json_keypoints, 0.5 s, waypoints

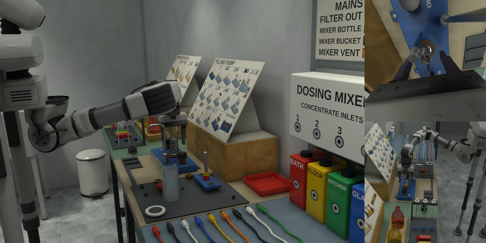R 688 186 79, 0 0 -100, -100 1 0, 71. Base. Camera 315 -1135 485, 29 93 -23, 95 -31 -5
{"arm": {"points": [688.7, 185.6, 199.1, 733.9, 185.1, 78.9, 642.7, 186.0, 79.2]}, "base": [0.0, 0.0, 0.000]}

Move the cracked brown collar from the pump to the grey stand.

{"arm": {"points": [687.4, 186.0, 157.6, 730.8, 185.2, 37.5, 643.5, 185.9, 37.7]}}
